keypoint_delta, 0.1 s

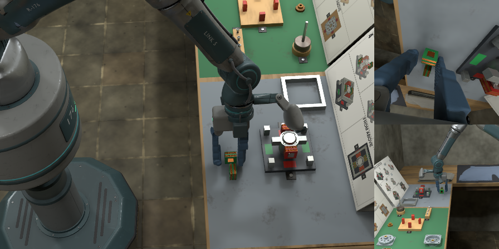R 81 1160 665, 1 94 -34, 100 0 4, 41. Base. Camera 1184, -3 83 55, 100 4 0

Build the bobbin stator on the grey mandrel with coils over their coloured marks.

R499500500541500502461500499 B500500500
